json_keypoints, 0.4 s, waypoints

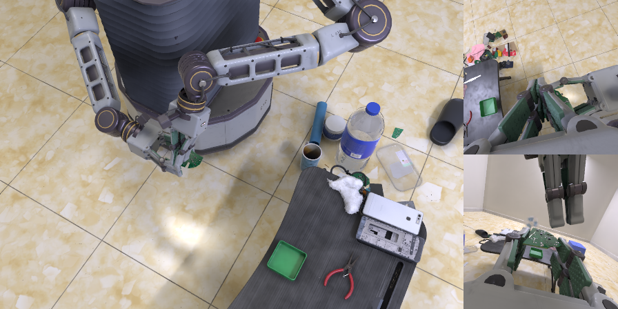R 481 291 491, 1 100 1, 100 -1 1, 51. L 504 309 555, 46 -1 -89, -2 -100 1, 0. Camera 903 705 1500, -43 -26 -86, -50 86 -2
{"right": {"points": [479.5, 170.8, 490.3, 446.0, 291.3, 490.8, 516.5, 290.3, 491.3]}, "left": {"points": [449.1, 310.4, 661.4, 503.6, 298.4, 554.6, 504.0, 318.8, 554.5]}}

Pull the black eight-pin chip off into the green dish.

{"right": {"points": [479.5, 170.8, 490.3, 450.9, 291.3, 490.9, 511.7, 290.4, 491.4]}, "left": {"points": [449.2, 299.8, 655.6, 503.6, 281.6, 548.9, 503.8, 315.6, 548.6]}}
